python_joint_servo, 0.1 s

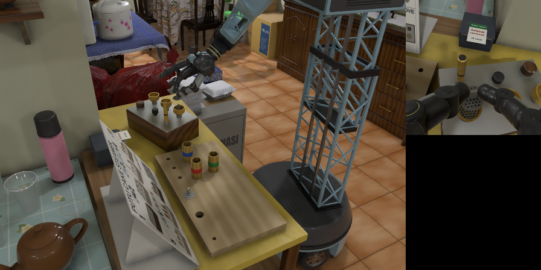R joints -50 87 -42 132 -5 -78 136, 630 56 1014, 75 18 -64, 30 -95 9, 8, tips 0 -17 176, 30 99 175, 0 15 177, -30 100 175. Torso joints 849. Camera 828 1239 1595, -20 -81 -55, -97 24 -1
arm.servo_j([-0.880, 1.525, -0.726, 2.306, -0.093, -1.364, 2.382])
arm.gripper.move(0.008)
arm.move_thumb(0.000, -0.017, 0.176)
arm.move_index(0.030, 0.099, 0.175)
arm.move_middle(0.000, 0.015, 0.177)
arm.move_ring(-0.030, 0.100, 0.175)
torso.move(0.849)

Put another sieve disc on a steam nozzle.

arm.servo_j([-0.804, 1.549, -0.768, 2.263, -0.134, -1.369, 2.402])
arm.gripper.move(0.000)
arm.move_thumb(0.000, -0.009, 0.172)
arm.move_middle(0.000, 0.002, 0.172)
arm.move_ring(-0.030, 0.099, 0.175)
torso.move(0.848)
